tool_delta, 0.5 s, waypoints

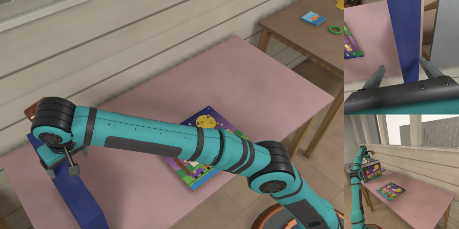R -280 738 465, -14 98 15, -73 0 -68, 92. Camera 1099, 0 76 66, 100 0 0

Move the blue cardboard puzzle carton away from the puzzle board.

R494523505502499509500
